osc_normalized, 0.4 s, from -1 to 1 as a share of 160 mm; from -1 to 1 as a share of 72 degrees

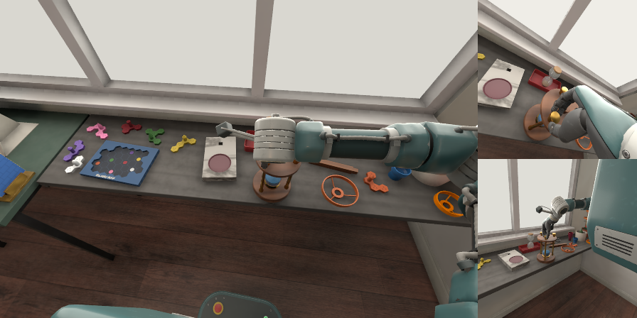R 474 -4 201, 0 2 -100, 99 -16 0, 19, tips 15 29 124, 24 62 125, 6 63 125, -10 42 56, -22 42 51. Base. Camera 125 11 656, 59 11 -80, 18 -98 0

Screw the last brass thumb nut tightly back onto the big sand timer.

[-0.001, 0.000, 0.001, 0.002, 0.006, -0.554, 0.92, 0.000, 0.000, 0.000, 0.000, 0.000, 0.000, 0.001, 0.006, 0.007, 0.000, 0.000, 0.000, 0.000, 0.000, 0.000, 0.000, 0.000, 0.000]
